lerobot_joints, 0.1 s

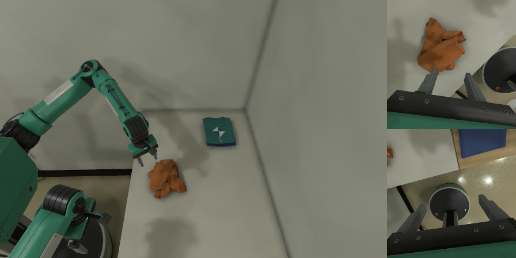R joints 114 35 -88 110 -66 98 -104, 488 -115 268, 0 0 -100, 0 -100 0, 110. L joints 121 41 -115 100 107 -78 -3, 612 212 195, 12 -2 -99, -83 -55 -9, 56. Torso joints 524. Base. Camera 799 -352 1018, 1 68 -73, 100 3 4
{"right_j1.pos": 113.8, "right_j2.pos": 35.4, "right_j3.pos": -88.5, "right_j4.pos": 109.8, "right_j5.pos": -66.5, "right_j6.pos": 97.6, "right_j7.pos": -103.7, "right_grip.pos": 100, "left_j1.pos": 121.3, "left_j2.pos": 40.7, "left_j3.pos": -115.0, "left_j4.pos": 99.7, "left_j5.pos": 107.5, "left_j6.pos": -77.9, "left_j7.pos": -3.5, "left_grip.pos": 51, "t1.pos": 524.3, "forward.pos": 0.0, "left.pos": 0.0, "turn_left.pos": 0.0}

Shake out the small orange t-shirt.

{"right_j1.pos": 113.9, "right_j2.pos": 35.5, "right_j3.pos": -88.4, "right_j4.pos": 109.8, "right_j5.pos": -66.5, "right_j6.pos": 97.6, "right_j7.pos": -103.7, "right_grip.pos": 100, "left_j1.pos": 119.4, "left_j2.pos": 39.1, "left_j3.pos": -115.4, "left_j4.pos": 98.8, "left_j5.pos": 108.1, "left_j6.pos": -77.8, "left_j7.pos": -11.6, "left_grip.pos": 51, "t1.pos": 524.0, "forward.pos": 0.0, "left.pos": 0.0, "turn_left.pos": 0.0}
